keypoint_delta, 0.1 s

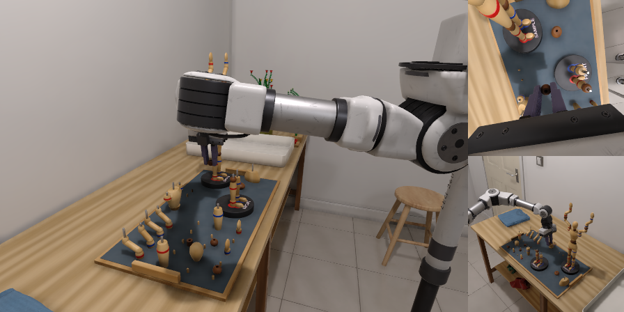R -70 325 852, 6 98 17, 94 0 -33, 18. Base. Camera 486, 0 34 94, 100 -1 0

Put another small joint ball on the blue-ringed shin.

R557485486520500492486500505
